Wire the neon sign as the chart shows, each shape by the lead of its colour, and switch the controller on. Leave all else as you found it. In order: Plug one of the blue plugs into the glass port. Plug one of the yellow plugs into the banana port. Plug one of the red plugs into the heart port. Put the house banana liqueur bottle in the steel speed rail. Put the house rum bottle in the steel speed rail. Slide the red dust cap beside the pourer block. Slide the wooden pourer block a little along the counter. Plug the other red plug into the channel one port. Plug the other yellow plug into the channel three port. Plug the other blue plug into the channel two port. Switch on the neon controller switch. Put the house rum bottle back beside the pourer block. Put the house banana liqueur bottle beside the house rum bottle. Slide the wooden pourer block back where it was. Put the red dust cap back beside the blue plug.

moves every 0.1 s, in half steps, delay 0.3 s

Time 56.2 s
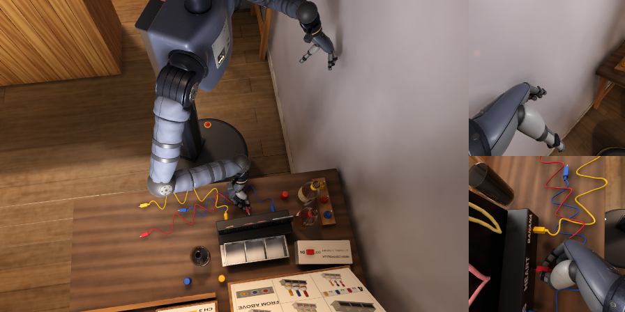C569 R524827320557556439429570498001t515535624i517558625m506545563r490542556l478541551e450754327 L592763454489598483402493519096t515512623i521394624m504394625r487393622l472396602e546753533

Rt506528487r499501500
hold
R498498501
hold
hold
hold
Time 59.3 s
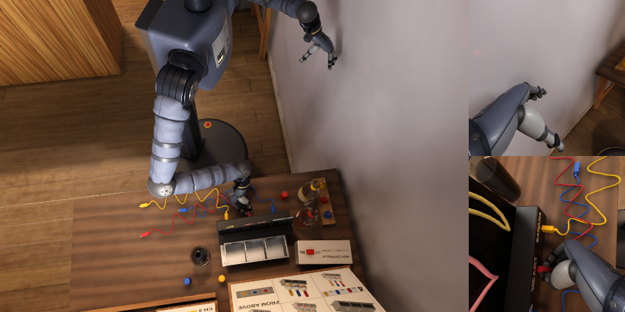C569 R526826315559555441429570495000t513536623i516558626m506545563r490543556l478541551e450752324 L592763455489598482402493519096t515512623i521394624m504394625r487393622l472396602e546753533

hold
R502500499t504528489
R501500497t503520492i504478490m500500502r500499501l500499501
R502500495t502505498i501494497m500499507r501496504l501498503
Rt501494500i498505499m500500507r500498508l501498507
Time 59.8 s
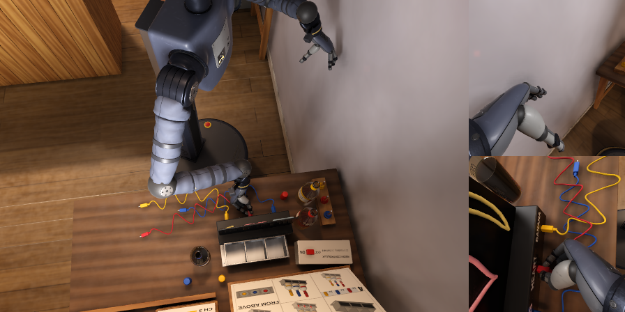C569 R526827316559554440429571494001t514536624i516558626m506545563r490543556l478541551e450753325 L592763454489598483402493519096t515512623i521394624m504394625r487393622l472396602e546753533

Rt501492501i497507500m500499508r500499507
Rt501492501i498506500m500499504
Rt500496500m500499504r500500502l500500502
Rt500499500i500501500r500500502
Ri500499500
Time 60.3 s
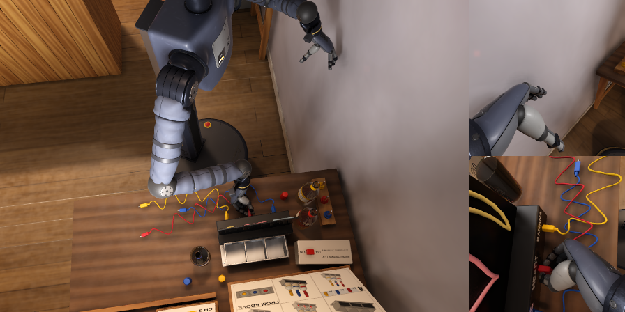C569 R527826315559554440430571494009t515530624i515564625m506544572r490540564l479539558e451753325 L592763455489598483402493519096t515512623i521394624m504394625r487393622l472396602e546753533

R499498503t500497500i500502500
R496480514498496501500
R491458528495490503500t500496500i500504500
R474440544489478509500t500489500i500511500
R456432557482466512500t500482500i500519500
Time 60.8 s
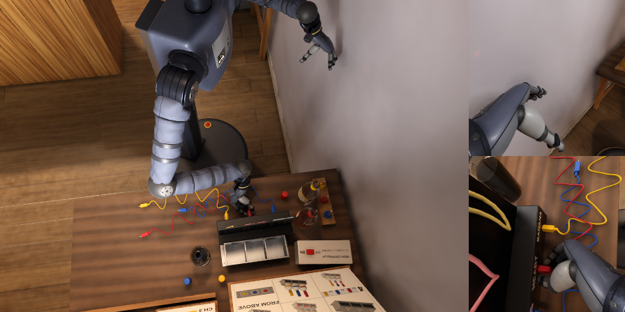C569 R526826315559554440429571494013t515526624i515567625m506543574r490540566l478539559e451753325 L592763455489598483402493519096t515512623i521394624m504394625r487393622l472396602e546753533

R435436557478458514500t500478500i500522500
R425446554475452516500
R421450551473450517500
R421452551475450516500
R427456545477454515500
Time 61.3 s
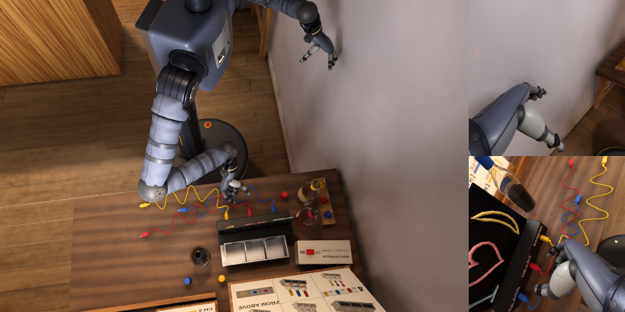C569 R516810329569553451429560464046t515505625i515590626m506543574r490540566l478539559e445745320 L592763455489598483402492519096t515512623i521394624m504394625r487393622l472396602e546753533

R436460541478458514500
R450468533483468510500
R465478524488478507500
R482488512493488504500
hold
